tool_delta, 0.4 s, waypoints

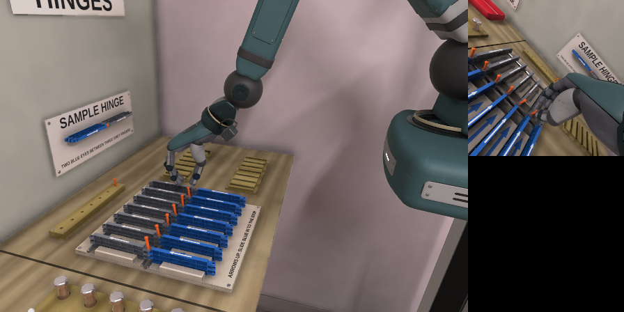R -92 334 608, 0 100 0, -98 0 18, 15, tips 15 32 124, 24 62 125, 6 62 125. Base. Camera 414, 2 41 91, 100 -4 0

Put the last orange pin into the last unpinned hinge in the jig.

R476645498501500504501t500500501i500500500m500500500 B500500500
